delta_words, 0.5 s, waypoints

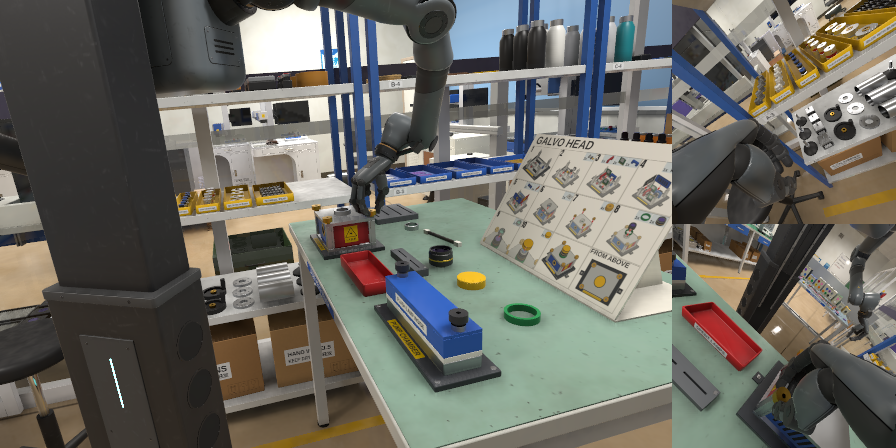R 70 270 1048, 0 100 1, -93 1 -37, 15, tips 15 31 122, 25 63 123, 6 63 123, -13 40 62. L -591 289 1117, 1 100 0, 46 -1 -89, 12, tips 16 -32 123, 25 -61 124, 6 -61 125, -13 -40 67. Base. Camera 377, -2 28 96, 100 8 0

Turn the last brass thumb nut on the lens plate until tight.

R left 5 cw 64 close 13t504506499i500499500m500498500r500501496 L left 1t500500500i500500500m500500500r500500500 B500500500
